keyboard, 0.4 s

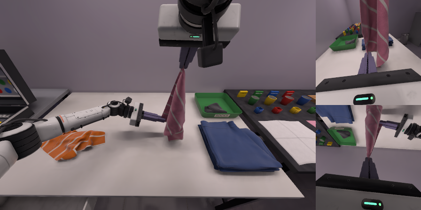R 82 113 339, 11 69 71, -99 0 15, 2. L 26 427 387, 95 31 0, 0 0 -100, 2. Base. Head 0 40. Camera 1377, 0 64 77, 100 0 0

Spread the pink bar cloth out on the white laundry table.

R> d3 f3 w12 q3 z3 L> a22 r7 w12 i3 q2 j5 x2
